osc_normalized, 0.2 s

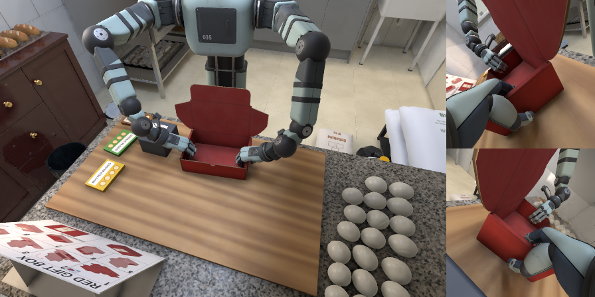R 456 -76 800, -21 15 -97, 8 99 13, 21, tips 14 24 103, 18 56 105, 5 57 104, -11 57 102. L 466 153 790, -23 -10 -97, 4 99 -11, 19, tips 13 -21 103, 18 -52 104, 3 -52 105, -11 -52 102. Base. Camera 1055 166 1514, -66 -11 -75, -14 99 -2

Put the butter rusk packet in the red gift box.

[0.017, -0.026, 0.253, 0.119, 0.019, -0.052, -0.11, -0.004, -0.040, 0.005, -0.001, 0.041, 0.004, 0.000, 0.039, 0.006, 0.000, 0.044, -0.004, 0.007, 0.022, 0.222, -0.121, 0.046, 0.061, 0.03, -0.001, 0.035, 0.001, 0.003, -0.029, 0.007, -0.001, -0.030, 0.001, 0.006, -0.029, 0.000, 0.000, 0.000, 0.000]
